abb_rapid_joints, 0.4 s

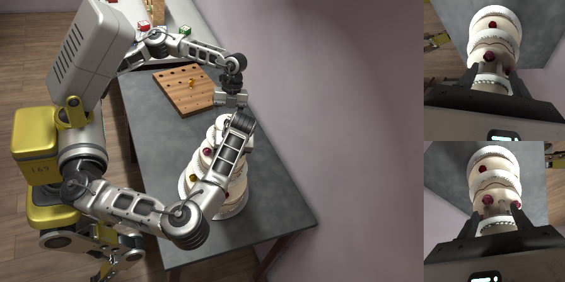R joints 117 43 -98 94 -63 82 -22, 471 -141 315, 10 30 -95, -96 29 -1, 67. L joints 113 10 -99 59 -54 87 -56, 509 -12 314, -8 -30 -95, 96 -27 1, 67. Torso joints 342. Base. Camera 139 -684 1062, 30 60 -74, 95 -29 14
T_ROB_R: MoveAbsJ [117.5,43.2,-98.4,93.8,-62.9,81.8,-22.4], vmax, fine, tool0;
T_ROB_R: g_MoveTo 67.3;
T_ROB_L: MoveAbsJ [112.7,10.0,-98.6,59.4,-53.6,86.9,-56.2], vmax, fine, tool0;
T_ROB_L: g_MoveTo 67.0;
Set_torso [341.7];
Set_base [0.0,0.0,0.0];

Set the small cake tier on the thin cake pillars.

T_ROB_R: MoveAbsJ [116.6,43.5,-98.4,94.7,-63.4,80.2,-22.3], vmax, fine, tool0;
T_ROB_R: g_MoveTo 66.9;
T_ROB_L: MoveAbsJ [112.1,10.4,-98.6,60.9,-53.5,85.4,-55.9], vmax, fine, tool0;
T_ROB_L: g_MoveTo 66.6;
Set_base [0.2,0.0,0.0];
